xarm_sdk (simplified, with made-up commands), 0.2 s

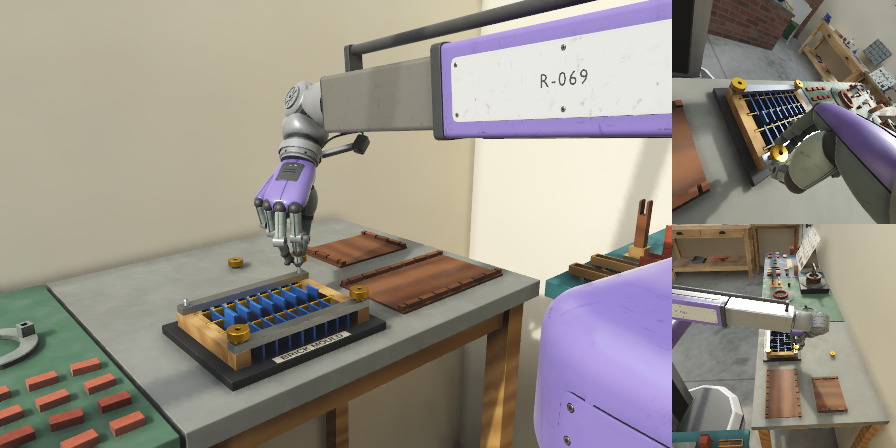R 664 82 68, 0 0 -100, -66 75 0, 18, tips 15 32 121, 24 66 123, 6 64 122, -8 29 64, -17 31 57. Base. Camera -57 437 337, 83 -49 -27, -51 -86 -1
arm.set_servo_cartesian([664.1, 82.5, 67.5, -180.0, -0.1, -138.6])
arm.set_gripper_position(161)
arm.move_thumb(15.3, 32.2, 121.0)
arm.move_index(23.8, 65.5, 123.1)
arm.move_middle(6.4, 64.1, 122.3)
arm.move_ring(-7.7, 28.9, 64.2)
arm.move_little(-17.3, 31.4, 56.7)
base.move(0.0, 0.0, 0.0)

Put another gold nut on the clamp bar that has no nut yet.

arm.set_servo_cartesian([664.1, 82.0, 66.5, -180.0, -0.2, -136.1])
arm.set_gripper_position(25)
arm.move_thumb(16.4, 44.1, 116.9)
arm.move_index(22.7, 58.0, 121.5)
arm.move_middle(6.2, 58.5, 120.3)
arm.move_ring(-7.8, 29.1, 63.3)
arm.move_little(-16.0, 30.6, 58.0)
base.move(0.0, -0.1, 0.0)
